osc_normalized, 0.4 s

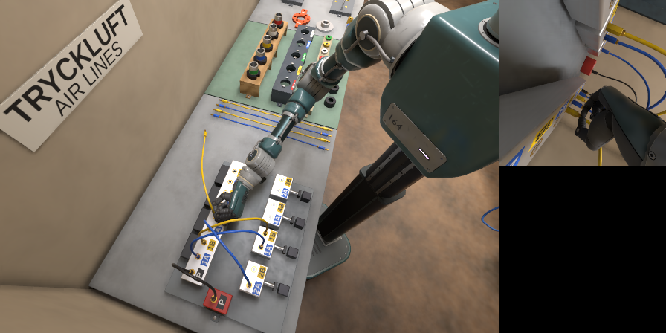R 485 -119 95, 93 -18 -32, 16 98 -9, 0, tips 18 38 107, 19 53 108, 7 44 67, -10 41 60, -21 40 54. Base. Camera 476 132 821, -20 -43 -88, -92 40 2

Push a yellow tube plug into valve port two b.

[0.009, 0.002, 0.073, 0.000, 0.000, 0.000, 0.81, -0.010, -0.131, 0.052, -0.020, 0.137, 0.047, -0.001, -0.004, 0.028, -0.006, -0.001, 0.009, -0.002, -0.003, 0.022, 0.000, 0.000, 0.000]
